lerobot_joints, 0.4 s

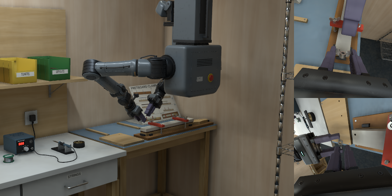R joints 85 51 -109 122 -32 4 -25, 383 -46 1056, -1 69 -73, 0 -73 -69, 14. L joints 90 41 -122 118 -18 0 -112, 384 8 1025, 2 -71 -71, -100 -1 -1, 38. Torso joints 783. Base. Camera -1492 1838 1588, 70 -70 -16, -71 -71 1
{"right_j1.pos": 85.3, "right_j2.pos": 50.8, "right_j3.pos": -108.6, "right_j4.pos": 121.7, "right_j5.pos": -32.3, "right_j6.pos": 3.8, "right_j7.pos": -24.9, "right_grip.pos": 15, "left_j1.pos": 89.9, "left_j2.pos": 40.9, "left_j3.pos": -122.1, "left_j4.pos": 118.1, "left_j5.pos": -18.0, "left_j6.pos": 0.1, "left_j7.pos": -112.1, "left_grip.pos": 40, "t1.pos": 783.3, "forward.pos": 0.0, "left.pos": 0.0, "turn_left.pos": 0.0}

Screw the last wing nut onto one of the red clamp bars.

{"right_j1.pos": 84.3, "right_j2.pos": 50.4, "right_j3.pos": -108.2, "right_j4.pos": 121.4, "right_j5.pos": -30.8, "right_j6.pos": 3.3, "right_j7.pos": -25.0, "right_grip.pos": 15, "left_j1.pos": 89.8, "left_j2.pos": 41.0, "left_j3.pos": -122.1, "left_j4.pos": 118.1, "left_j5.pos": -18.0, "left_j6.pos": 0.1, "left_j7.pos": -111.9, "left_grip.pos": 0, "t1.pos": 783.2, "forward.pos": 0.1, "left.pos": 0.1, "turn_left.pos": 0.0}
